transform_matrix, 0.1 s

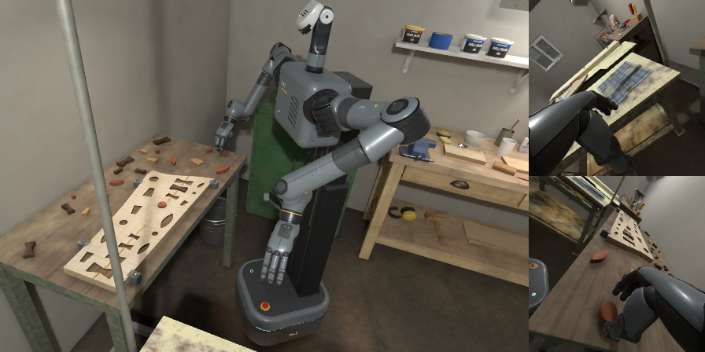R 253 -435 884, -1 0 -100, 77 64 0, 50, tips 16 14 123, 27 80 125, 6 80 125, -13 41 66. L 322 456 984, 0 0 -100, -60 -80 0, 96, tips 17 13 122, 29 -106 123, 6 -107 125, -18 -107 121. Base. Camera 645 1065 1725, -33 -77 -54, -94 33 11
right matrix: -0.635 0.772 -0.005 0.253 0.772 0.635 0.003 -0.435 0.006 -0.002 -1.000 0.884; gripper: 0.050; thumb: 0.016 0.014 0.123; index: 0.027 0.080 0.125; middle: 0.006 0.080 0.125; ring: -0.013 0.041 0.066
left matrix: 0.799 -0.601 0.003 0.322 -0.601 -0.799 0.002 0.456 0.002 -0.003 -1.000 0.984; gripper: 0.096; thumb: 0.017 0.013 0.122; index: 0.029 -0.106 0.123; middle: 0.006 -0.107 0.125; ring: -0.018 -0.107 0.121
base: 0.000 0.000 0.000

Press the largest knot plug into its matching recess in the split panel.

right matrix: -0.635 0.772 -0.005 0.253 0.772 0.635 0.003 -0.435 0.005 -0.002 -1.000 0.879; gripper: 0.049; thumb: 0.017 0.014 0.123; index: 0.026 0.080 0.125
